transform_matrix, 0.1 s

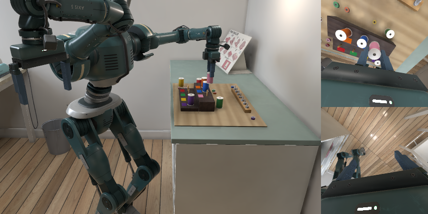R 340 -486 338, 0 0 -100, 0 -100 0, 110. L 365 401 174, 0 0 -100, 70 -72 0, 33. Base. Camera 934 -822 568, -54 74 -40, 81 59 0
right matrix: 1.000 0.000 0.000 0.340 0.000 -1.000 -0.001 -0.486 0.000 0.001 -1.000 0.338; gripper: 0.110
left matrix: 0.715 0.699 -0.001 0.365 0.699 -0.715 0.000 0.401 -0.001 -0.001 -1.000 0.174; gripper: 0.033
base: 0.000 0.000 0.000

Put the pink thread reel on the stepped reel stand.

right matrix: 1.000 0.000 0.000 0.340 0.000 -1.000 0.000 -0.486 0.000 0.000 -1.000 0.338
left matrix: 0.715 0.699 0.002 0.368 0.699 -0.715 -0.006 0.378 -0.003 0.006 -1.000 0.162; gripper: 0.026
